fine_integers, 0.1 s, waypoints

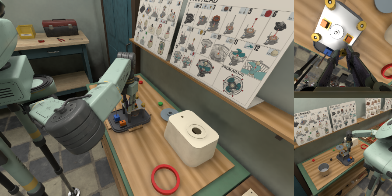R 572 -37 138, 0 0 -100, 53 -85 0, 20. Base. Camera 365 -591 615, 40 71 -58, 88 -47 3
57246,-3700,13770,-30171,-8645,13,1959,0,0,0

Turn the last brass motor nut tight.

57319,-3678,13827,-31136,-3940,2,1293,-29,54,0
